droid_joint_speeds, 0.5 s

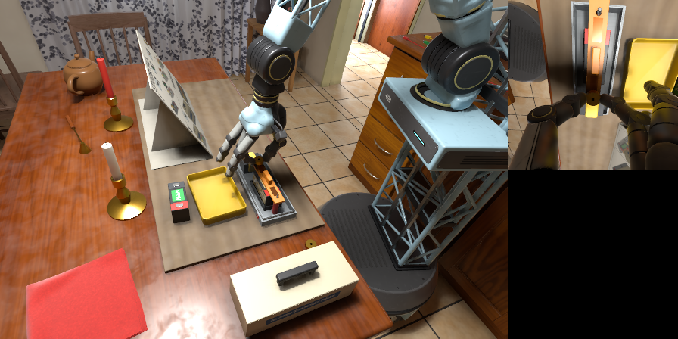R joints -2 29 13 123 -14 29 7, 586 114 106, 1 0 -100, 95 31 1, 20, tips 0 -23 176, 30 96 176, 0 21 178, -30 103 173. Torso joints 469. Camera 681 741 648, -10 -72 -68, -100 7 7

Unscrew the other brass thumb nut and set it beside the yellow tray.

[0.35, 0.06, 0.43, 0.01, -0.45, 0.06, -1.26, 0.97, 0.000, 0.000, 0.000, 0.000, 0.000, 0.000, 0.000, 0.000, 0.000, 0.000, -0.016, 0.008, 0.001]
